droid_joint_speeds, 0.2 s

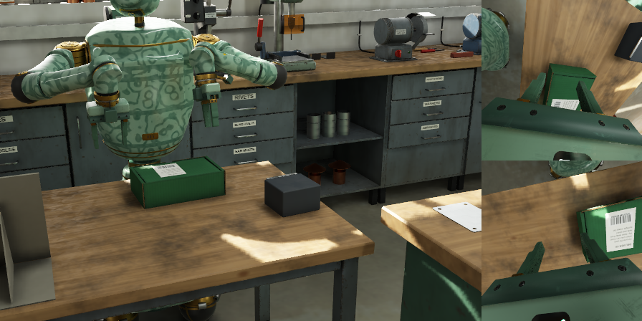R joints 92 34 -71 88 141 -138 -77, 530 -187 174, -14 0 -99, -5 100 1, 70. L joints 85 35 -66 122 122 -137 43, 468 137 181, 25 2 -97, 97 5 26, 60. Torso joints 258. Base. Camera 2147 -378 644, -89 32 -32, 35 94 -2

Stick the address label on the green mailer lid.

done
